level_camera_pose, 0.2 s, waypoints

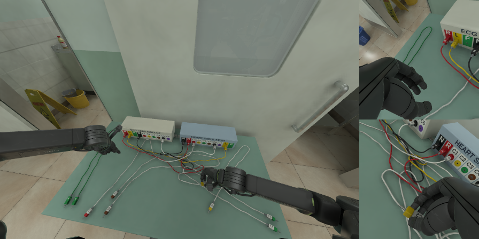R 120 619 187, -19 95 -26, -23 21 95, 8, tips 12 30 104, 20 50 105, 5 50 105, -8 36 47, -18 35 43. L -307 521 301, 30 95 1, 83 -26 -49, 19, tips 12 -23 104, 20 -55 105, 5 -55 105, -8 -34 55, -18 -32 50. Base. Camera 694, 0 71 70, 100 0 0
R530655297481595474477521595008t500500500i500500500m500500500r500500500l500500500 L423630325530595501583474451019t500500500i500500500m500500500r500500500l500500500 B500500500

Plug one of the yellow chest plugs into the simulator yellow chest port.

R530655301477594473499527596000t501517493i498491497m500491496 Lm500500501r500500499
